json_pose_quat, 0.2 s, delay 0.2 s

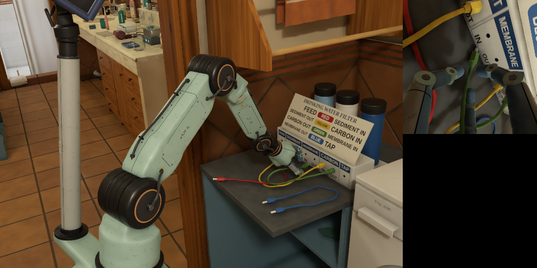R 674 28 761, 74 -9 -67, 22 -91 36, 32, tips 0 -19 147, 17 10 147, -29 17 146. Base. Camera -432 -716 1487, 60 69 -41, 73 -68 -7
{"arm": {"position": [0.674, 0.028, 0.761], "rotation": [0.125, 0.897, 0.174, 0.387], "gripper": 0.032, "thumb": [0.000, -0.019, 0.147], "index": [0.017, 0.010, 0.147], "middle": [-0.029, 0.017, 0.146]}, "base": [0.000, 0.000, 0.000]}

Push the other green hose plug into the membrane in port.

{"arm": {"position": [0.680, 0.027, 0.757]}}
